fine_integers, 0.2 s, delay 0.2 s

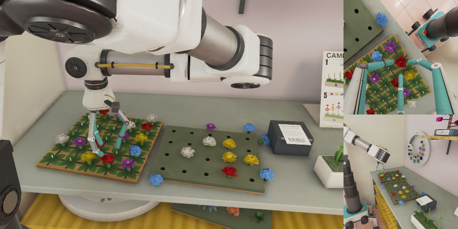R 379 -81 98, 0 0 -100, -32 95 0, 47, tips 0 -30 199, 26 15 199, -26 15 200. Base. Camera -250 -329 604, 85 7 -52, 9 -100 1
37860,-8072,9761,-5163,30969,-40,4737,0,-3022,19943,2585,1491,19925,-2621,1500,19950,0,0,0

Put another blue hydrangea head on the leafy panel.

36912,-11289,9770,-5029,31004,115,4783,0,-3027,19939,2528,1417,19949,-2609,1500,19956,3,-6,-1
